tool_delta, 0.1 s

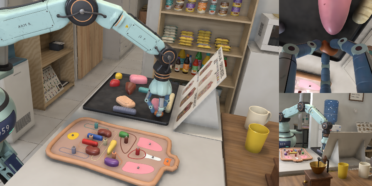R 120 544 975, -1 100 0, 92 1 -39, 22, tips 0 -18 146, 17 9 146, -17 10 146. Base. Camera 582, 4 43 90, 100 -8 0

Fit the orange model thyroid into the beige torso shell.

R482508474500500509485t500502499i495498498m505498498 B500500500
